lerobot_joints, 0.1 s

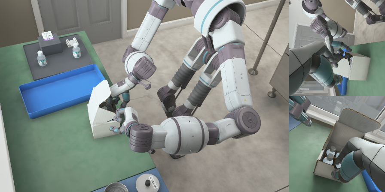R joints 54 -2 -56 112 -17 -109 70, 602 190 106, 17 13 -98, 94 -32 12, 10, tips 21 37 153, 23 79 155, 9 54 93. L joints 58 59 -26 91 127 -85 -126, 675 332 202, 44 -58 -68, 66 72 -19, 16, tips 21 -33 153, 23 -83 154, 9 -54 93. Torso joints 466. Base. Camera 1002 1073 1234, -36 -58 -73, -87 48 5
{"right_j1.pos": 54.2, "right_j2.pos": -1.5, "right_j3.pos": -56.4, "right_j4.pos": 112.4, "right_j5.pos": -17.2, "right_j6.pos": -108.8, "right_j7.pos": 70.3, "right_grip.pos": 8, "right_thumb_x.pos": 21.4, "right_thumb_y.pos": 36.8, "right_thumb_z.pos": 153.1, "right_index_x.pos": 23.2, "right_index_y.pos": 79.3, "right_index_z.pos": 154.6, "right_middle_x.pos": 8.8, "right_middle_y.pos": 54.2, "right_middle_z.pos": 92.7, "left_j1.pos": 58.5, "left_j2.pos": 58.9, "left_j3.pos": -25.6, "left_j4.pos": 91.2, "left_j5.pos": 127.0, "left_j6.pos": -85.1, "left_j7.pos": -126.0, "left_grip.pos": 13, "left_thumb_x.pos": 21.2, "left_thumb_y.pos": -32.5, "left_thumb_z.pos": 152.9, "left_index_x.pos": 22.8, "left_index_y.pos": -83.1, "left_index_z.pos": 154.4, "left_middle_x.pos": 8.6, "left_middle_y.pos": -53.9, "left_middle_z.pos": 92.5, "t1.pos": 466.0, "forward.pos": 0.0, "left.pos": 0.0, "turn_left.pos": 0.0}

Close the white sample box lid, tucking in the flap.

{"right_j1.pos": 57.7, "right_j2.pos": -0.8, "right_j3.pos": -57.8, "right_j4.pos": 113.4, "right_j5.pos": -13.9, "right_j6.pos": -111.7, "right_j7.pos": 72.0, "right_grip.pos": 12, "right_thumb_x.pos": 21.4, "right_thumb_y.pos": 33.3, "right_thumb_z.pos": 153.1, "right_index_x.pos": 23.2, "right_index_y.pos": 82.8, "right_index_z.pos": 154.6, "right_middle_x.pos": 8.8, "right_middle_y.pos": 54.2, "right_middle_z.pos": 92.8, "left_j1.pos": 58.4, "left_j2.pos": 58.8, "left_j3.pos": -25.7, "left_j4.pos": 91.1, "left_j5.pos": 127.0, "left_j6.pos": -85.1, "left_j7.pos": -126.1, "left_grip.pos": 13, "left_thumb_x.pos": 21.5, "left_thumb_y.pos": -32.2, "left_thumb_z.pos": 153.2, "left_index_x.pos": 22.8, "left_index_y.pos": -82.9, "left_index_z.pos": 154.7, "left_middle_x.pos": 8.5, "left_middle_y.pos": -54.2, "left_middle_z.pos": 92.3, "t1.pos": 466.7, "forward.pos": 0.2, "left.pos": -0.2, "turn_left.pos": 0.0}
